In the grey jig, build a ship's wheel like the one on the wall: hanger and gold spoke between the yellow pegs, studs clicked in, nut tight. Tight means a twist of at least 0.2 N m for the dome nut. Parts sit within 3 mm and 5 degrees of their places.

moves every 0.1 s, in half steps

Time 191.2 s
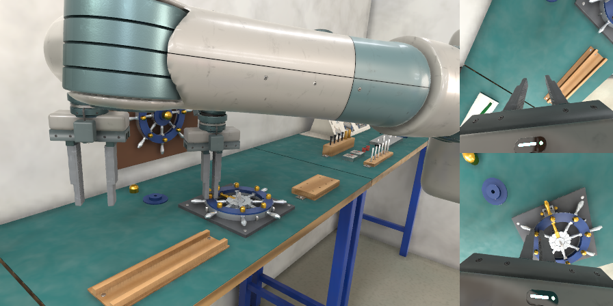C516 R493595460500600500595500532012e563504503 L440578409500600500600500508048e479504333

hold
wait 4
R504498502500500500510
R504496502500500500508
hold
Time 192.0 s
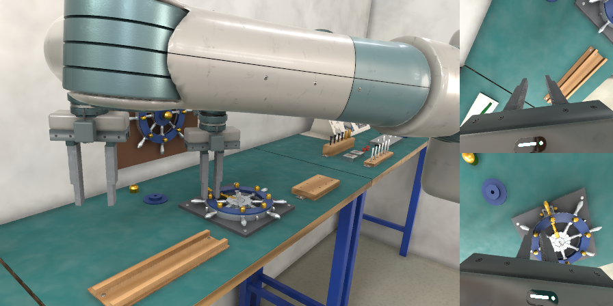C516 R493595460500600500595500532020e563504503 L440578409500600500600500508048e479504333

hold
R502492498
R502486498
R500480498
R498478498
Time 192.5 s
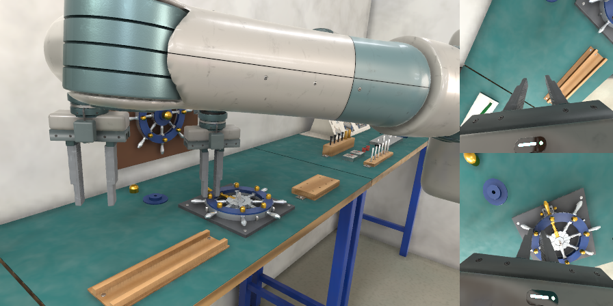C516 R493594460500600500595500532020e563503503 L440578409500600500600500507048e479504333

R496480498
hold
hold
hold
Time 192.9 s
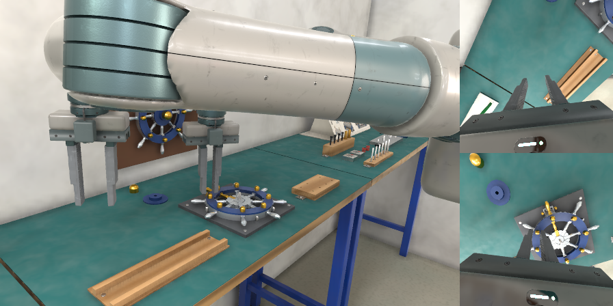C516 R492592460500600500595500532020e563502502 L440578409500600500600500508048e479504333

R502498500500500500480
hold
hold
hold
